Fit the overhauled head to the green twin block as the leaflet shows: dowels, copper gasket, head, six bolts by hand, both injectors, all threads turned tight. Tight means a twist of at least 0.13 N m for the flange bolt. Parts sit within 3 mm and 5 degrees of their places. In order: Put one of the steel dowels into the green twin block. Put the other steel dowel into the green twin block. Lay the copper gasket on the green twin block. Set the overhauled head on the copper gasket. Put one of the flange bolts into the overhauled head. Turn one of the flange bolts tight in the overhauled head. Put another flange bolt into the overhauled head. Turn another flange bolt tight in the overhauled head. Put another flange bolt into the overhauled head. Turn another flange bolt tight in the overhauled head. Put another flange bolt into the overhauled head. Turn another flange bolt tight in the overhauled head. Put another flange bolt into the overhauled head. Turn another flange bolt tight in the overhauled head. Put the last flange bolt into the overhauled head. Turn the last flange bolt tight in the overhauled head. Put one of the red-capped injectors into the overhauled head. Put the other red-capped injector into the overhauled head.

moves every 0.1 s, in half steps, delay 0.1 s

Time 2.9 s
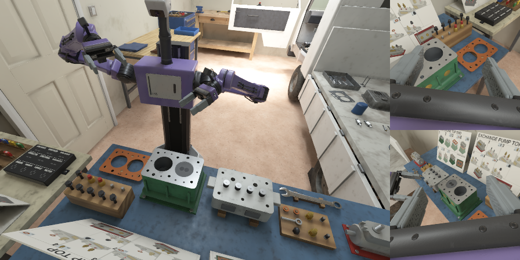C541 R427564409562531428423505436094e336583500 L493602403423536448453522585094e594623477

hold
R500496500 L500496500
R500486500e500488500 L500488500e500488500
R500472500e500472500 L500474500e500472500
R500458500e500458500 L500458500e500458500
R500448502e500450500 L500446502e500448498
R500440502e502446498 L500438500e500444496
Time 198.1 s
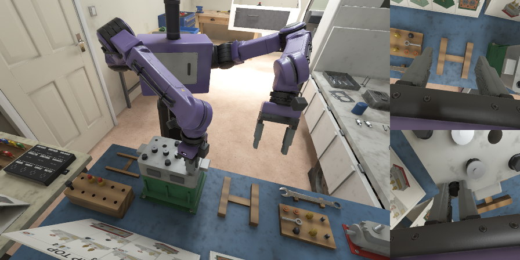C541 R501621343500600500564500577016e444538398 L556594340488589456404500527068e595542441

R498500500500466500500
R498500500500414500500
R500500502500382500500
R500500500500374500500
R500498500500374500500e492508492
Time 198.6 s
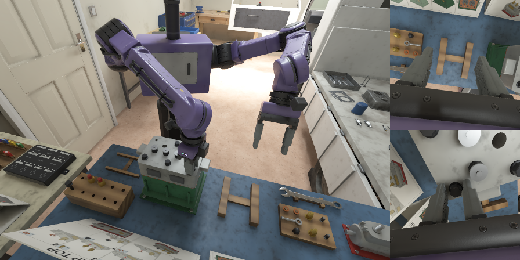C541 R501621343500600500524500597026e441539396 L556594340488589456404500527068e595542441

R500500500500374502500
R500500500500374500500
R500500500500374500500
R500498500500374500500
R500500500500374500500
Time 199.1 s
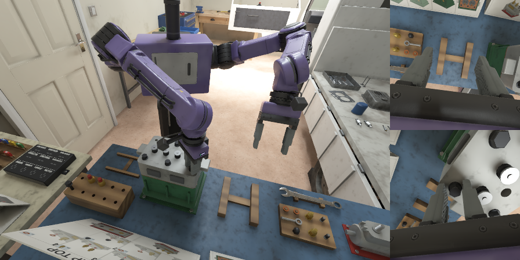C541 R501621343500600500438500579026e439541394 L556594340488589456404500527068e595542441

R500500500500374500500
R500500502500374500500
R500500502500374500500e490506496
R500500500500374500500
R500500500500374500500
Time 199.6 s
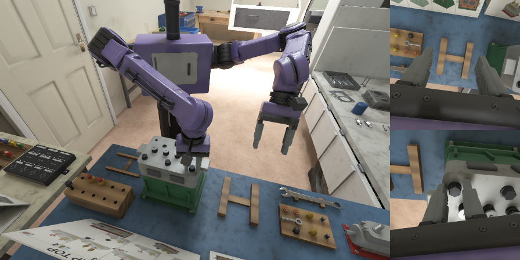C541 R501621343500600500402500480026e436544392 L556594340488589456404500527068e595542441

R500500500500374500500
R500500500500374500500e494506496
R500500500500374500500
R500500500500374500500
R498500500502374500500
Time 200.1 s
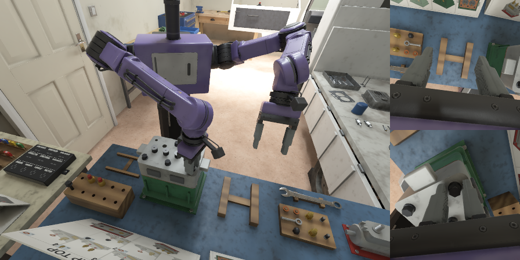C541 R501621343500600500465500406026e435546391 L556594340488589456404500527068e595542441

R500500500502374500500e496504498
R498500500500374500500
R500500500500374500500
R500500500500374500500
R500498500500376500500
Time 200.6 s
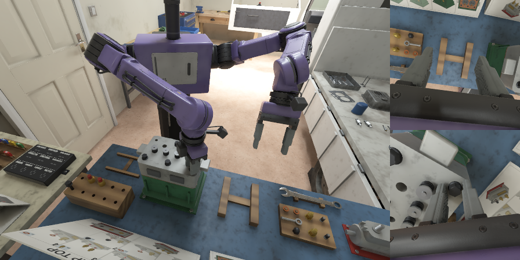C541 R501621343500600500560500420026e434547390 L556594340488589456404500527068e595542441

R500500500500382500500
R500500502500418500500
hold
hold
hold
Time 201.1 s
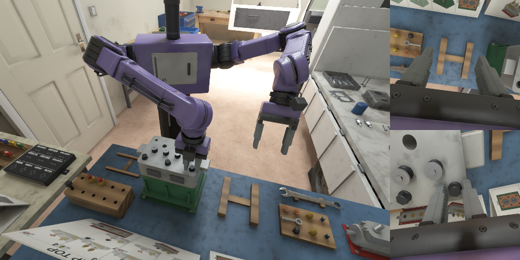C541 R501621343500600499597500474026e433548389 L556594340488589456404500527068e595542441

R500500500500544500474
R500502500500586500500e508494504
R500502500500616500500
R498502500502622500500
R498502500500622500500
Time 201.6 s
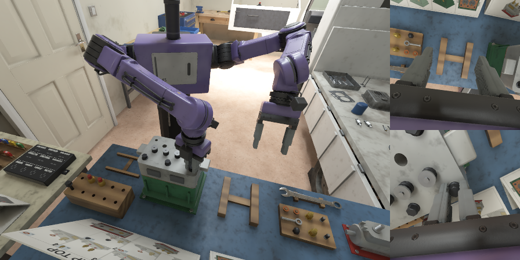C541 R501621343500600500570500429016e434547390 L556594340488589456404500527068e595542441

R498502500500622500500
R498502500500622500500e508490506
R498502500500622500500
R498502500500622500500
R498502500500622500500
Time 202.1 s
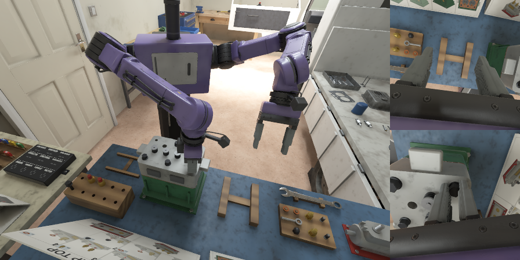C541 R501621343500600500490500400016e435546391 L556594340488589456404500527068e595542441

R498500500500622500500
R498500500500622500500
R498500500500622500500
R498500500500622500500
R498500500500622500500e512490507
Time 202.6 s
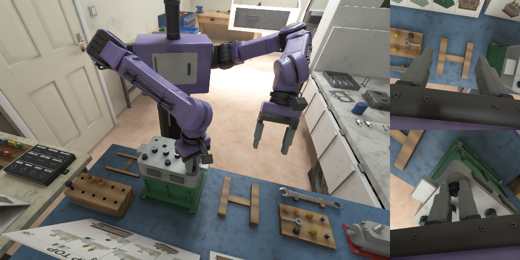C541 R501622343500600500408500461016e436544391 L556594340488589456404500527068e595542441

R498500500500622500500
R500500500500622500500
R500500500500622500500
R500500500500622500500
R500500500500616500500e514490511
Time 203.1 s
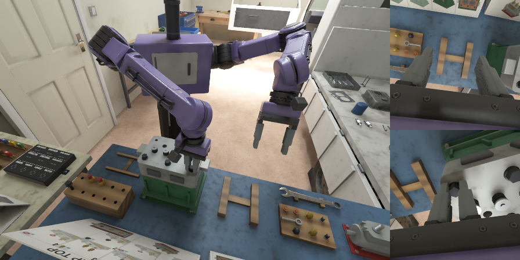C541 R501622343500600500416500554016e438542393 L556594340488589456404500527068e595542441

R500500500500580500500
hold
hold
hold
R498500500500502500511
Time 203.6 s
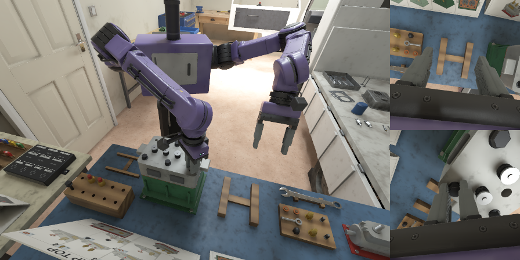C541 R501622343500600500447500585018e439541394 L556594340488589456404500527068e595542441

hold
hold
R500500500
R500498500
R500492500500496500500
R500482500500490500500
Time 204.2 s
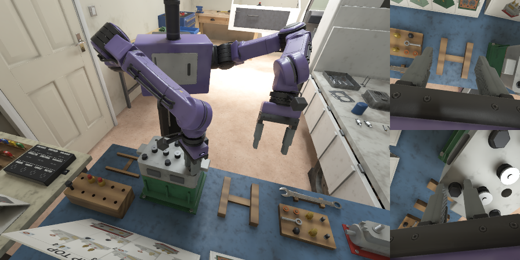C541 R501622343500600500448500585029e439541394 L556594340488589456404500527068e595542441

R500464500500478500500
R498448500500468500500
R490444502500460500500
R476450501500456500500
R448466502500456500500
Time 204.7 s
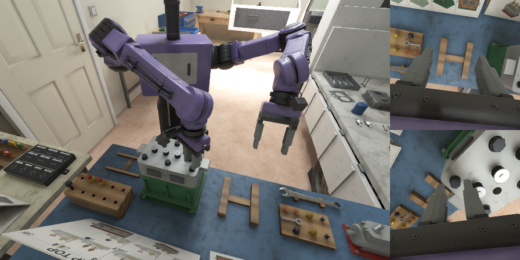C541 R500612343500600500430500572029e436537396 L556594340488589456404500527068e595542441

R424482501502456500500
R406494500502456500500
R400500500500456500500
R400500500500456500500e420476509
R402500500500456502503
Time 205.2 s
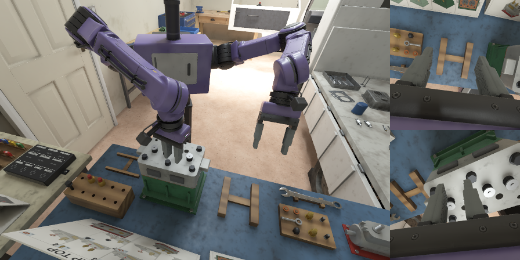C541 R484609343501600500411501546029e422532396 L556594340488589456404500527068e595542441

R402500500502458502500
R402500500502458502500
R400500500500456500500
R400500500500456500500
R400500502500456500500
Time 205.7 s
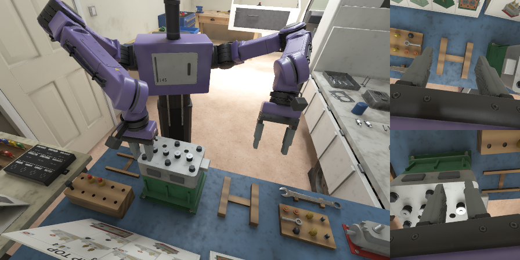C541 R459609343501600500400501509032e400529400 L556594340488589456404500527068e595542441

R400500502502458502500
R402500500500456502500
R402500500500456502500
R400500500500456502500
R400500500502456502503e445506534
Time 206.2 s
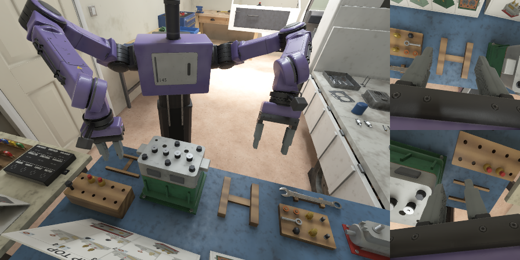C541 R436609343500600500403500474032e383530407 L556594340488589456404500527068e595542441

R400500500502456500500e449508534
R402500500500458500500
R406506500500458500500
R410514500500456502500
R418528498500456502500
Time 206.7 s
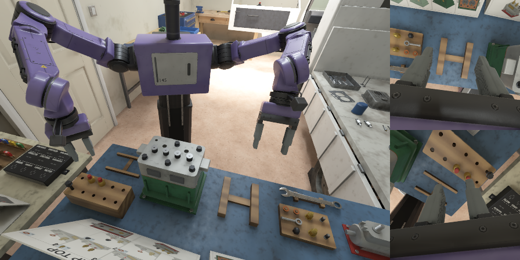C541 R413610344501600500418501442035e371534415 L556594340488589456404500527068e595542441

R428542499500456502500
R438558499500456502500
R446570500500456502500
R452580500500456500500
R456584500500458500500
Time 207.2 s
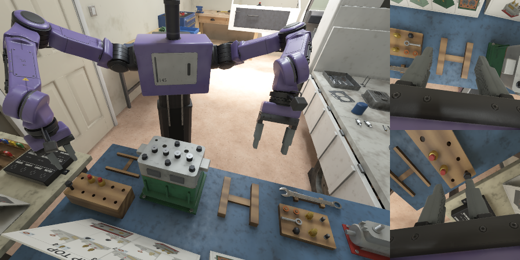C541 R398621344500600500444500417035e365541416 L556594340488589456404500527068e595542441

R458584500500458500500
R462578500500462500500
R472562501498470500500
R480542499498480500500
R490520500
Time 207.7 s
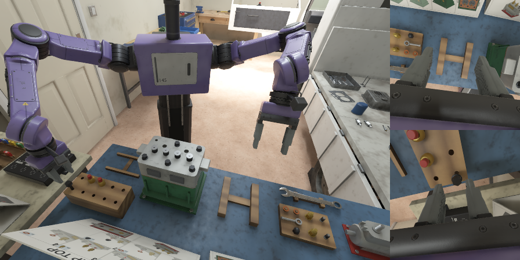C541 R390638344500600501469501405035e362548415 L556594340488589456404500527068e595542441

R496506500500496500500
hold
hold
hold
R500506500
R502516500
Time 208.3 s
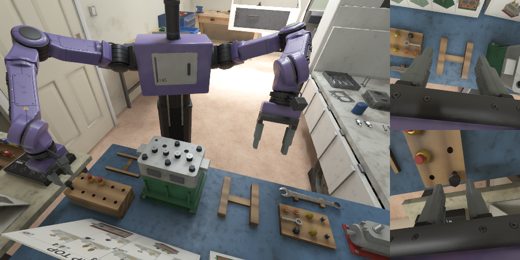C541 R389641344500600500473500404035e362549414 L556594340488589456404500527068e595542441

R502528500
R502536500
R500534502
R500526500
hold
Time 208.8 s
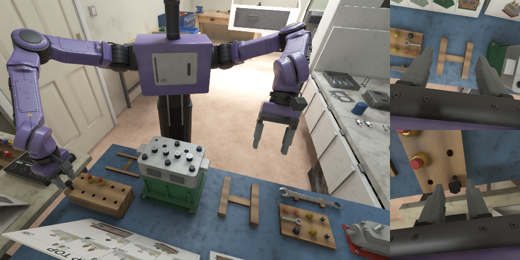C541 R389647344500600500473500404035e363551412 L556594340488589456404500527068e595542441

R500506500
hold
R500500502500500500466
hold
hold
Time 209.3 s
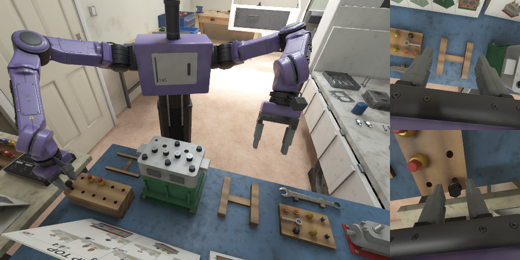C541 R389648344500600500473500404017e363552412 L556594340488589456404500527068e595542441

hold
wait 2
R500486500500496502500
R500470500500490502500
R500440500500478500500
R500416500500468500500
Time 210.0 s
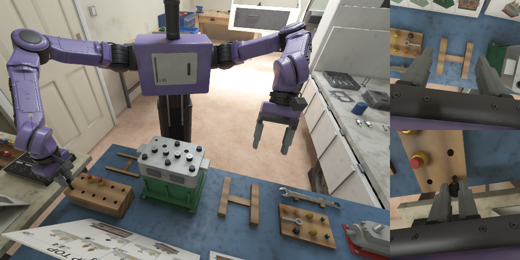C541 R389645344500600500477500403016e363551412 L556594340488589456404500527068e595542441

R502398500500462500500
R502390500500458500500e501456528
R504384502500456500500
R508380504502456500500
R514380507502456502500
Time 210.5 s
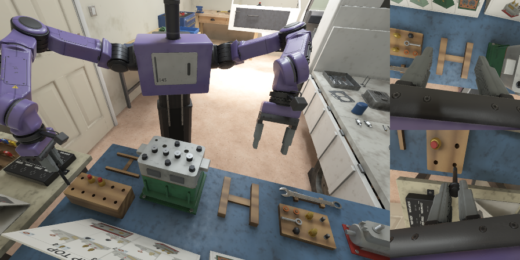C541 R389619344500600499512499401016e362541420 L556594340488589456404500527068e595542441

R520378509502456502500
R528384511500456500500
R535392516500458500500
R551412522500458500500
R567434529502456500500
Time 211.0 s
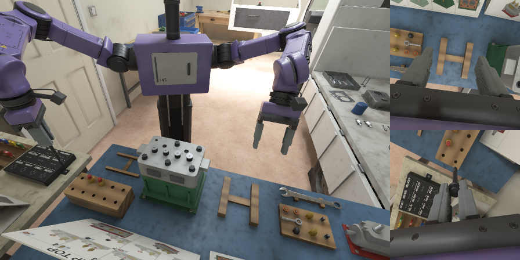C541 R396594347500600499544499410016e365532425 L556594340488589456404500527068e595542441

R584460538502456500500
R598480544500456500500
R608492549500456500500
R612498551500456500500e517494485
R614500551500456498500e521496479
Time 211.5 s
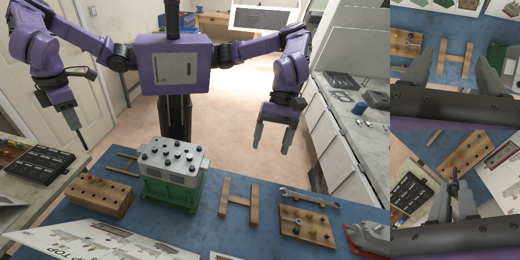C541 R419588357499600500573500431016e370527424 L556594340488589456404500527068e595542441

R614502551500458498500e527492475
R614502551500458498500
R614502551500458498500
R616502553502456498500
R614500551502456498500
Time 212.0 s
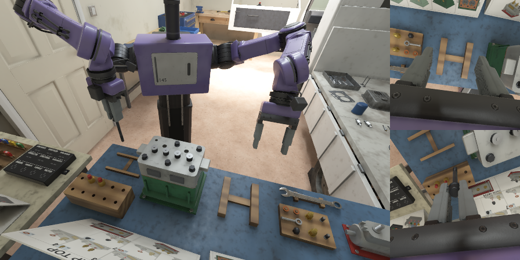C541 R445589368499600500592500460016e378524418 L556594340488589456404500527068e595542441

R608500549500458498500
R598500542500464498500
R575500533500472498500
R551500522500482498500
R526500511500490498500
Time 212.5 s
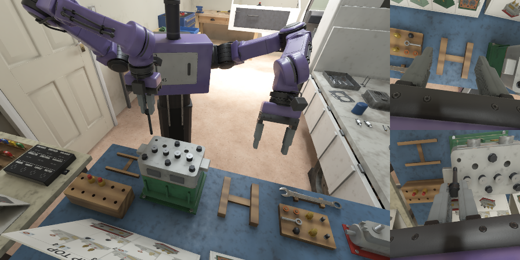C541 R465589377500600500599500485016e390520413 L556594340488589456404500527068e595542441

hold
hold
hold
hold
R500510500
R500524502
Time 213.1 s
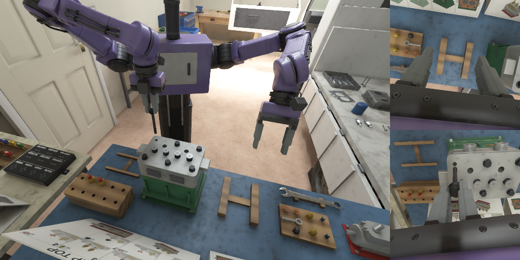C541 R466589377500600500599500487016e391521412 L556594340488589456404500527068e595542441

R498538502e502506492
R498542502e504506492
R500540502
R500538502
R500544500
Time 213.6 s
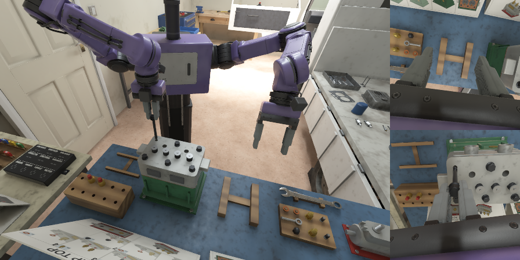C541 R466597378500600500599500487016e391522410 L556594340488589456404500527068e595542441

R500558500
R500570500
R500576498
R498574500
R498564500
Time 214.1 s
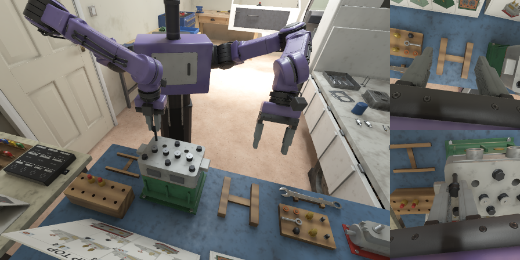C541 R466612378500600500599500487016e393527404 L556594340488589456404500527068e595542441

R500546500
R500530500500508500500
R500516500500546500500e510498498
R500506500500590500500e510490504
R500504500500620500500
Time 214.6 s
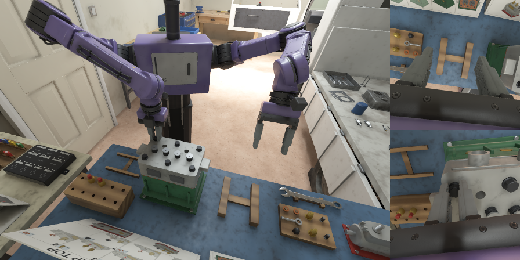C541 R466621377500600500596500471016e395528402 L556594340488589456404500527068e595542441

R498504500500630500500
R498504500500632500500
R498504500500632500500e512484509
R498504500500630500500
R498504500500632500500
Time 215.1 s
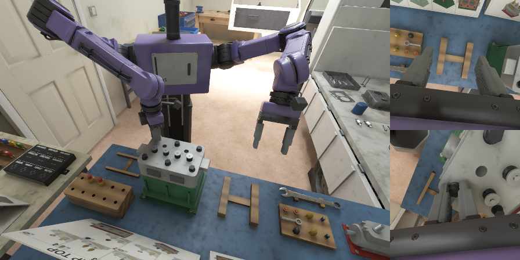C541 R466621377500600500526500403016e397526404 L556594340488589456404500527068e595542441

R498504500500632500500e516482511
R498504500500632500500
R498504500500630500500
R498504500500632500500e521480515
R498502502500632500500
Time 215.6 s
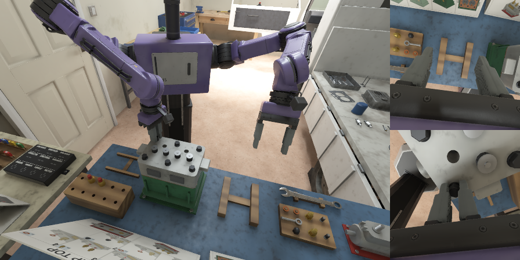C541 R466621377500600500438500422016e400522406 L556594340488589456404500527068e595542441

R498502502500632500500
R498502502502632502500e529478517
R498502502502632500500
R500502502502632500500
R500502502500630500500e537476524
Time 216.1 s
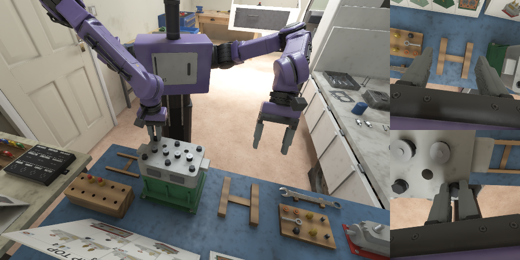C541 R466621377501600500401501515016e405517410 L556594340488589456404500527068e595542441

R500502502500630502500
R500502502502630502500
R500502502502632500500
R500502500500632500500e525490515
R500502500500632500500e516494509
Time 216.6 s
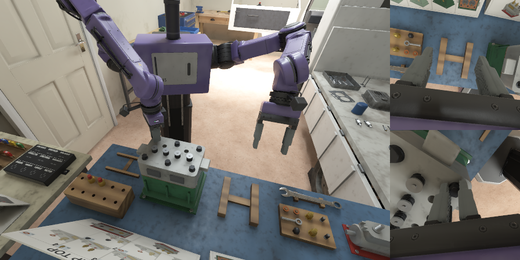C541 R466621377500600500473500596016e414512416 L556594340488589456404500527068e595542441

R500502500500622500500
R500502500500584500500
R500502500500532500510
R500502500500466500500
R500502500500414500500
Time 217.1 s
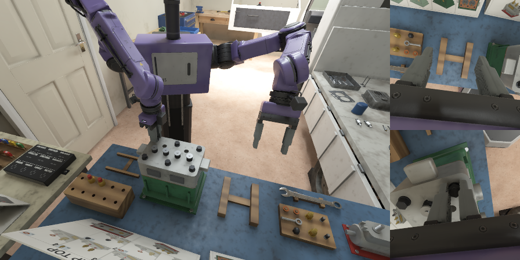C541 R466621377500600500537500593026e416511417 L556594340488589456404500527068e595542441

R498500500500384500500
R498500500500376500500
R500500500500374500500
R502500500500374500500e471522479
R502500500500374500500
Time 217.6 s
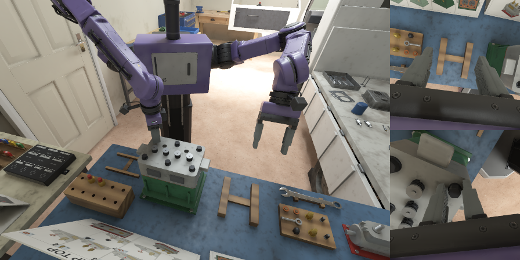C541 R466621377500600500449500586026e407516411 L556594340488589456404500527068e595542441

R500500500500374500500
R500498500500374500500
R498500500500374500500e479520483
R498500500500374500500
R500500500500374500500
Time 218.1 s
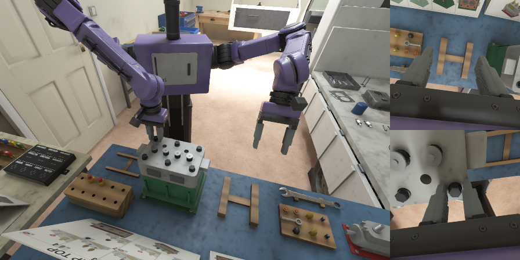C541 R466621377500600500400500503026e401521407 L556594340488589456404500527068e595542441

R502500500500374500500
R500500500500374500500e484516489
R500500500500374500500
R500500502500374500500
R500500502500374500500
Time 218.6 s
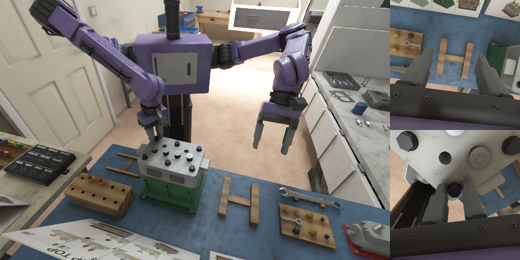C541 R466621377500600500437500423026e398525404 L556594340488589456404500527068e595542441

R500500500500376500500e488512493
R500500500500374500500
R500500500500374500500
R500500500502374500500
R500500500502374500500e492510494
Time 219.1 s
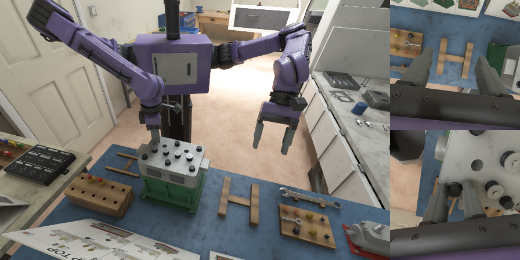C541 R466621377500600500541500409026e395529402 L556594340488589456404500527068e595542441

R498500500500374500500
R500500500500374500500
R500500500500374500500
R500500500500382500500
R500500500500420500500
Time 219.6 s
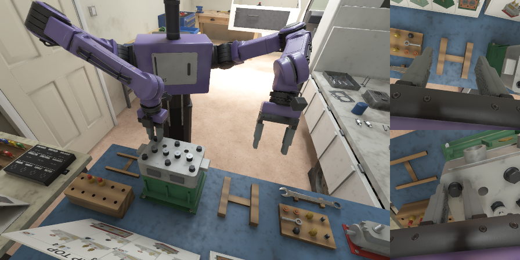C541 R466621377500600500599500485026e393531401 L556594340488589456404500527068e595542441

R500500500500462500500
hold
hold
R500500502500500500500
R500500502500508500474
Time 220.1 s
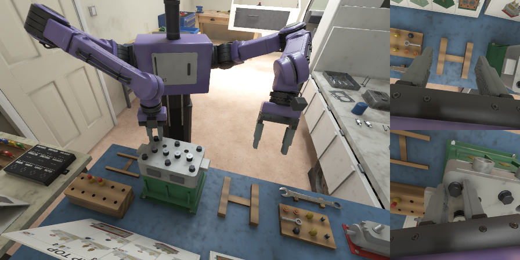C541 R466621377500600500599500511026e393532401 L556594340488589456404500527068e595542441

R500500500500544500500e506490504
R500498500500586500500
R500498500500616500500
R500498500500626500500
R500498500500626500500
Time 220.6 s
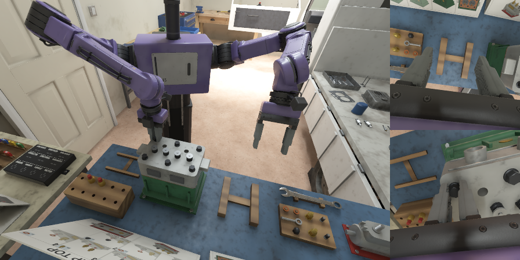C541 R466621377500600500586500449016e394530401 L556594340488589456404500527068e595542441

R500498500500626500500e510486508
R500498500500626500500
R498498500500626500500
R498498500500626500500
R498498500500626500500e512484509
